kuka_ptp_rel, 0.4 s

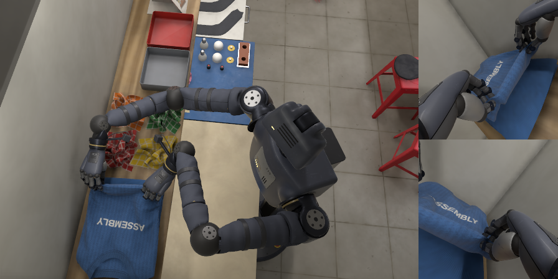R joints 65 33 -43 65 103 -62 -48, 691 -148 527, 18 43 -88, 43 77 47, 3, tips 18 40 123, 22 60 127, 4 57 126, -13 52 122, -28 52 109. L joints 104 -4 -101 96 57 -107 128, 523 -72 527, 30 5 -95, -82 -49 -29, 0, tips 18 -43 122, 22 -60 126, 4 -57 124, -12 -53 122, -28 -55 109. Torso joints 931. Base. Camera 438 308 1784, -13 -37 -92, -95 31 1

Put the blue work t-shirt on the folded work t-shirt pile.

R: PTP_REL {A1 -3.95, A2 3.15, A3 1.28, A4 1.83, A5 1.57, A6 0.01, A7 -3.15}
R: GRIP(0.0)
L: PTP_REL {A1 -6.67, A2 -3.48, A3 2.50, A4 -2.80, A5 -5.21, A6 -2.94, A7 -0.87}
L: GRIP(0.0)
L: SET_ring({ring_x 0.0, ring_y 0.8, ring_z -1.0})
SET_torso({t1 -1.5})
